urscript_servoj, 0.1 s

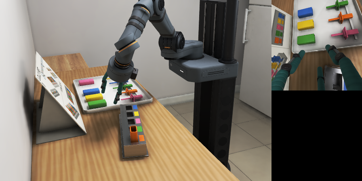R joints -27 -15 40 91 -55 84 -91, 536 185 100, 11 -55 -83, -83 -51 22, 72. Torso joints 694. Base. Camera 770 1317 568, -27 -89 -37, -95 30 -4
servoj([-0.4719, -0.2668, 0.6930, 1.5896, -0.9570, 1.4692, -1.5890])
rq_move(112)
set_torso([0.694])
set_base([0.000, 0.000, 0.0000])

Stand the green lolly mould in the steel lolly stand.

servoj([-0.3867, -0.2508, 0.6202, 1.6700, -0.8310, 1.3332, -1.5384])
